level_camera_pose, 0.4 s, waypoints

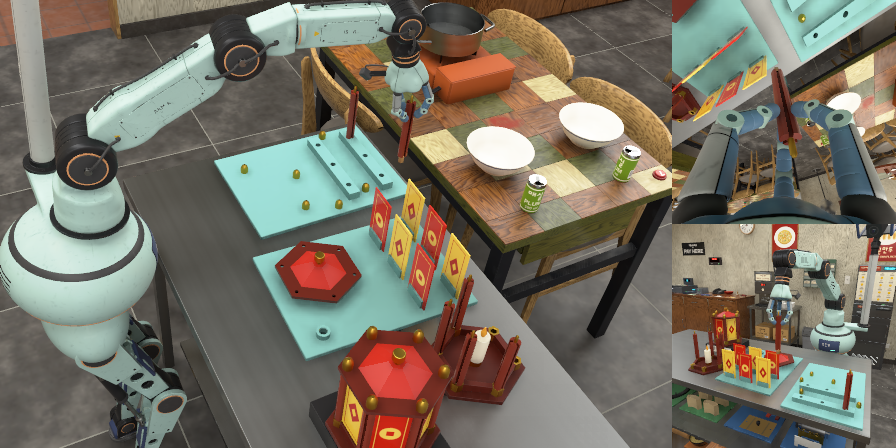R 247 1029 1460, 18 98 10, 56 -19 81, 19, tips 0 -14 146, 15 9 146, -17 10 146. Base. Camera 2186, 5 69 72, 100 -8 0
R562757615518598510556481581019t500500500i500500500m500500500 B500500500

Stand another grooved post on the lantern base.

R562757615518598510556481581003t500507497i489494495m509494495 B500468501
